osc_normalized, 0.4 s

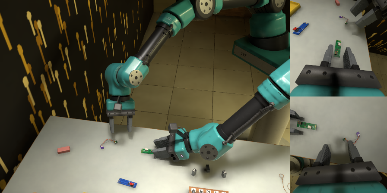R 879 -71 48, 30 43 -85, 91 -39 12, 50. L 810 62 22, 69 -59 -41, -65 -76 0, 32. Camera 1161 559 793, -39 -64 -66, -84 55 -3

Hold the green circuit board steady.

[0.000, 0.000, 0.000, 0.000, 0.000, 0.000, -0.06, 0.001, 0.014, -0.006, 0.000, 0.000, -0.028, 0.40]
